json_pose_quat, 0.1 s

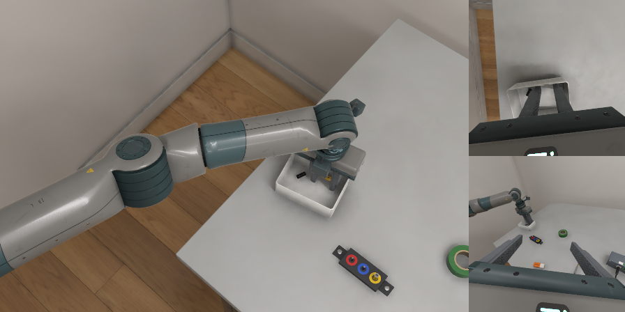R 437 -567 238, 71 54 -45, 43 -84 -34, 128. L 721 -163 16, 6 0 -100, 4 -100 0, 32. Camera 210 -312 1147, 37 27 -89, 52 -85 -5
{"right": {"position": [0.437, -0.567, 0.238], "rotation": [0.263, -0.843, -0.112, -0.456], "gripper": 0.128}, "left": {"position": [0.721, -0.163, 0.016], "rotation": [0.001, 0.999, 0.018, 0.031], "gripper": 0.032}}

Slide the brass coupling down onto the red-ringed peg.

{"right": {"position": [0.438, -0.567, 0.238], "rotation": [0.262, -0.843, -0.112, -0.456]}, "left": {"gripper": 0.000}}
